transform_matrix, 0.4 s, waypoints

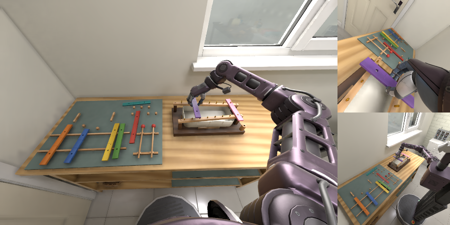R 512 -248 152, 0 0 -100, 20 98 0, 21, tips 13 23 104, 20 57 105, 5 57 105, -8 36 47, -18 35 43. Base. Head -13 47. Camera 128 -21 549, 66 -15 -73, -22 -97 0
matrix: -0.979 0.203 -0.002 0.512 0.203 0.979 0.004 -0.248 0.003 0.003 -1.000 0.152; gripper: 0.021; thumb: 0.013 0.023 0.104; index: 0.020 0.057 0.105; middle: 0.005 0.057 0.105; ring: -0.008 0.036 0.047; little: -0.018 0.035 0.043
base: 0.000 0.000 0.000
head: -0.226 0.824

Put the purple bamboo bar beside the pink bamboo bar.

matrix: -0.979 0.202 -0.002 0.512 0.202 0.979 0.003 -0.248 0.003 0.002 -1.000 0.153; gripper: 0.007; thumb: 0.014 0.036 0.101; index: 0.019 0.051 0.104; middle: 0.004 0.050 0.102; ring: -0.008 0.035 0.048
base: -0.021 -0.100 -0.001
head: -0.225 0.824
